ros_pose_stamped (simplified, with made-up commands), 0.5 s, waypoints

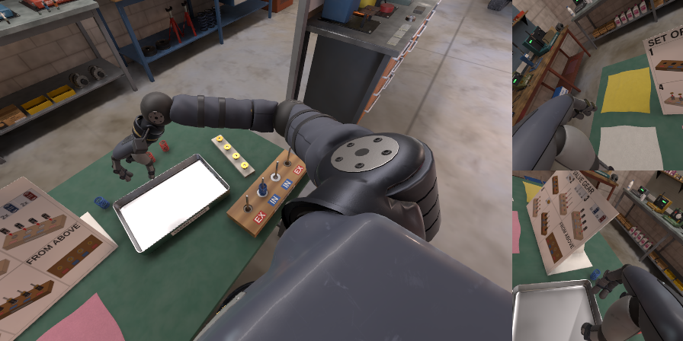R 557 -92 189, -8 16 -98, 72 69 5, 46, tips 16 16 125, 24 77 125, 6 77 126, -10 40 66, -21 40 59. L 370 560 341, 0 0 -100, -82 -57 0, 96, tips 15 12 123, 21 -106 124, 4 -106 125, -13 -107 122, -28 -104 102. Base. Head -50 55. Camera 97 -55 675, 37 -44 -82, -77 -64 0
right_pose: {position: {x: 0.5574, y: -0.0921, z: 0.1890}, orientation: {x: -0.388, y: -0.917, z: -0.056, w: 0.069}}
right_gripper: {position: 0.0455}
right_thumb: {thumb_x: 0.0155, thumb_y: 0.0163, thumb_z: 0.1247}
right_index: {index_x: 0.0236, index_y: 0.0768, index_z: 0.1255}
right_middle: {middle_x: 0.0060, middle_y: 0.0769, middle_z: 0.1256}
right_ring: {ring_x: -0.0096, ring_y: 0.0400, ring_z: 0.0657}
right_little: {little_x: -0.0210, little_y: 0.0395, little_z: 0.0590}
left_pose: {position: {x: 0.3701, y: 0.5602, z: 0.3410}, orientation: {x: 0.886, y: -0.463, z: 0.000, w: 0.000}}
left_gripper: {position: 0.0960}
left_thumb: {thumb_x: 0.0151, thumb_y: 0.0120, thumb_z: 0.1231}
left_index: {index_x: 0.0211, index_y: -0.1057, index_z: 0.1242}
left_middle: {middle_x: 0.0040, middle_y: -0.1062, middle_z: 0.1253}
left_ring: {ring_x: -0.0125, ring_y: -0.1069, ring_z: 0.1216}
left_little: {little_x: -0.0281, little_y: -0.1044, little_z: 0.1022}
base: {forward: 0.0000, left: 0.0000, turn_left: 0.000}
head: {pan: -0.872, tilt: 0.959}

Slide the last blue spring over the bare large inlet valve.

right_pose: {position: {x: 0.6001, y: -0.0848, z: 0.2120}, orientation: {x: -0.407, y: -0.913, z: -0.001, w: 0.001}}
right_gripper: {position: 0.0454}
right_thumb: {thumb_x: 0.0156, thumb_y: 0.0160, thumb_z: 0.1247}
right_index: {index_x: 0.0236, index_y: 0.0772, index_z: 0.1254}
right_middle: {middle_x: 0.0060, middle_y: 0.0770, middle_z: 0.1256}
right_ring: {ring_x: -0.0096, ring_y: 0.0399, ring_z: 0.0656}
right_little: {little_x: -0.0207, little_y: 0.0396, little_z: 0.0591}
left_pose: {position: {x: 0.3696, y: 0.5599, z: 0.3409}, orientation: {x: 0.886, y: -0.463, z: 0.000, w: 0.001}}
